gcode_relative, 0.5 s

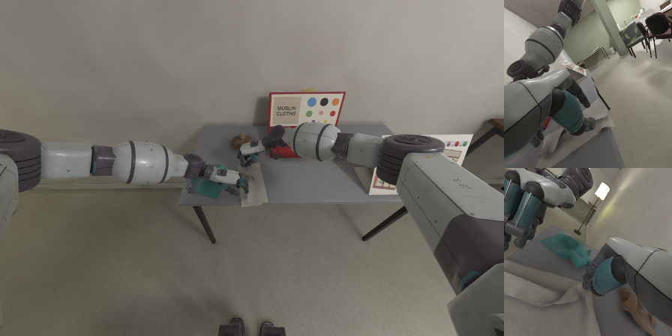R 747 39 75, 4 25 -97, 12 96 25, 0, tips 20 48 153, 26 66 156, 9 54 90. L 572 52 73, 0 -43 -90, 2 90 -43, 15, tips 22 -33 153, 23 -83 155, 9 -55 93. Base. Head 0 48. Camera 126 0 733, 67 0 -74, 0 -100 0

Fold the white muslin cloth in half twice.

T1 G91 G1 X9.0 Y-13.3 Z-1.8 A-1.4 B1.0 C-6.3 S0.0
T1 M100 (thumb) -1.1 -0.4 -0.4
T1 M100 (index) -0.7 -0.8 -0.5
T1 M100 (middle) 0.0 0.1 -4.5
T2 G91 G1 X0.0 Y0.0 Z0.0 A0.0 B0.0 C0.0 S14.6
